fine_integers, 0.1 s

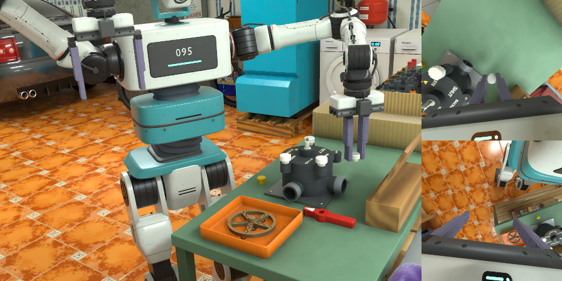R 290 -234 308, 0 0 -100, 0 100 0, 128. L 460 342 67, 0 0 -100, 19 98 0, 25. Camera 1325 -416 528, -87 35 -34, 40 91 -7
28986,-23432,30788,12,31413,18,12800,46026,34243,6659,2946,31254,16,2537

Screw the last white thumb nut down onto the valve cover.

28979,-23450,30793,39,31410,19,12800,46232,33605,9159,-4160,31118,23,0
